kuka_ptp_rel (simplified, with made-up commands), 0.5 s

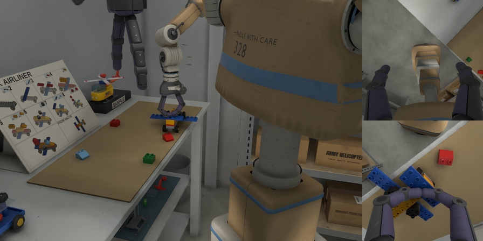R joints 78 113 -117 128 -55 -18 88, 89 -508 870, 0 0 -100, 99 17 0, 0, tips 0 -9 128, 0 4 129. L joints 142 -14 -133 70 -51 65 -93, 407 46 1195, 0 0 -100, 0 -100 0, 126, tips 0 75 146, 0 -74 147. Torso joints 568. Base. Camera 564 601 1326, -39 -84 -36, -91 42 0

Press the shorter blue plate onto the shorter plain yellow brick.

R: PTP_REL {A1 0.75, A2 2.50, A3 4.37, A4 3.01, A5 -5.40, A6 1.13, A7 1.97}
R: SET_thumb({thumb_x 0.0, thumb_y 2.2, thumb_z -1.6})
R: SET_index({index_x 0.0, index_y -4.8, index_z -2.5})
L: PTP_REL {A1 0.08, A2 0.58, A3 0.30, A4 0.72, A5 -0.08, A6 -0.49, A7 0.03}
